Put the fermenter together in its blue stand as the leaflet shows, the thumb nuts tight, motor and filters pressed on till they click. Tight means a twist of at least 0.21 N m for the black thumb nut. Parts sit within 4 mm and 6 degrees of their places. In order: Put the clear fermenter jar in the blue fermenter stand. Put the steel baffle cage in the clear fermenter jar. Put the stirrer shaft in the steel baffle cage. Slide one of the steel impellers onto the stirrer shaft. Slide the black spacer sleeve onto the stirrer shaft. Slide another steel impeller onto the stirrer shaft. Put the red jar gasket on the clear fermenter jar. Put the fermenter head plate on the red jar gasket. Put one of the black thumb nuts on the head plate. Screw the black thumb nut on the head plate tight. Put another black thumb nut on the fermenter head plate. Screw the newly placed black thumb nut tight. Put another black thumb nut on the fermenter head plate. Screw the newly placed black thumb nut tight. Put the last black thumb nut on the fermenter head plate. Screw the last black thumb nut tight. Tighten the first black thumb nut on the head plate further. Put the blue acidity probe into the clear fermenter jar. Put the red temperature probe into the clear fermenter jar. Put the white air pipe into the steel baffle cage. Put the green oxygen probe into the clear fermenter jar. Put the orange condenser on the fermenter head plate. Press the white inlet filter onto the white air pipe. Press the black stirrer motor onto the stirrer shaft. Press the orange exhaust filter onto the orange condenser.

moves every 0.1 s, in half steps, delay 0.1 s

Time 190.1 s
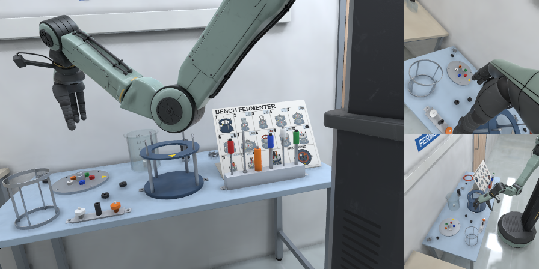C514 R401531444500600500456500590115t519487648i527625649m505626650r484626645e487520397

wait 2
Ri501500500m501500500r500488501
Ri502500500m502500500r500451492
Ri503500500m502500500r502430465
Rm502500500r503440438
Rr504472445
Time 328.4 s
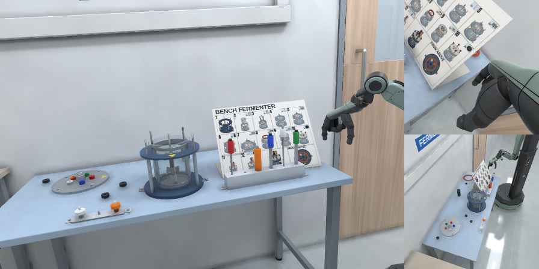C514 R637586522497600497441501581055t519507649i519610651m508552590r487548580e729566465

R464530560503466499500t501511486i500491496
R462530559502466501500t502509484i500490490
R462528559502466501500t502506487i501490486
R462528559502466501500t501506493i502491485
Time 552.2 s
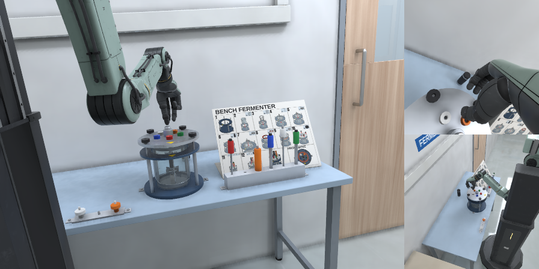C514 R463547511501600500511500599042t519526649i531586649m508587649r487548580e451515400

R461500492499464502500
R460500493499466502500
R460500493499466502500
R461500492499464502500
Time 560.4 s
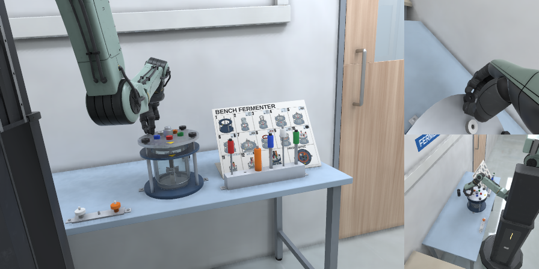C514 R445555508500600500455500589019t519535648i531574649m508573649r487549573e451515400

Rr500501497
hold
hold
Rm500485494r500501498
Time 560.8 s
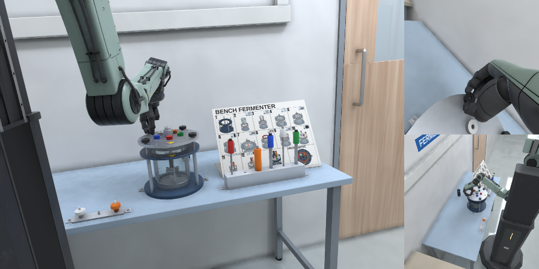C514 R445555508500600500455500589019t519535648i531574650m508573649r487550569e451515400

hold
hold
hold
R500502500500512500500
R500502500500532500500
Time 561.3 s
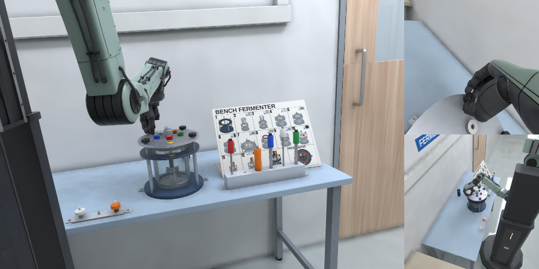C514 R445555508500600500456500590019t519535648i531574649m509573649r487551567e451515400

R498502499500546500500
R500502500500548500500
R503502499500536500500t508531489m498483492r500501500
hold
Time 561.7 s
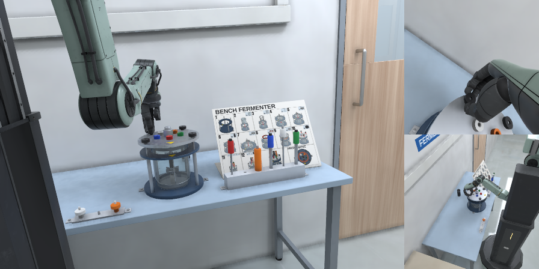C514 R445555508500600500486500599019t515535647i532572649m509575650r487551567e449516395

hold
R503502499500506500500t511531489
R503502499500522500500
R503502499500540500500
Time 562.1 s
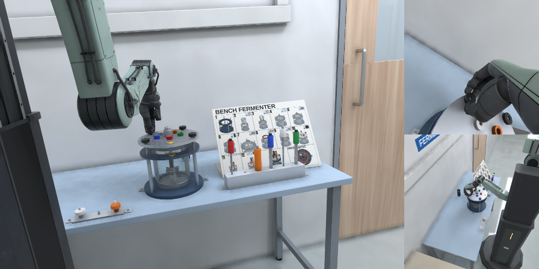C514 R445555508500600501493499600019t516535648i532572649m509575650r487552567e449516394

R503502499500548500500
R503502499500546500500
R503502499500530500500
Rt511531489m498482492
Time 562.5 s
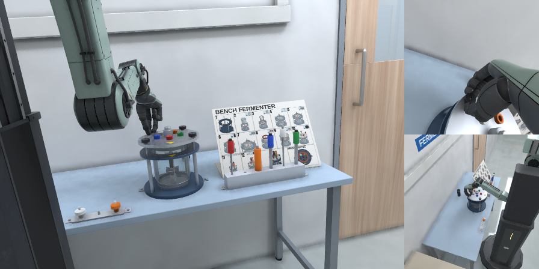C514 R444555508499600501524499597018t517535648i532571649m509575650r487552567e447516393

hold
hold
R503502499498522499500
R503502499498542499500
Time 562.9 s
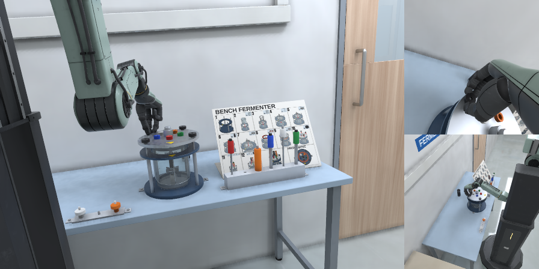C514 R445555508499600501528500596018t518536648i532571649m508575650r487552567e447516393

R503502499500548500500t511530489
R503500499500546500500
R503500499500530500500
Rt513530489
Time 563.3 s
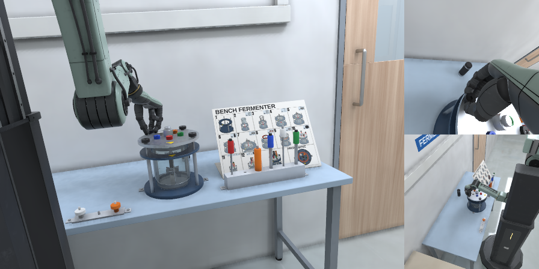C514 R445555508500600500557500582017t517536647i532571649m508575649r487552567e445516397

hold
hold
R503500499500516500500
R503500499500528500500
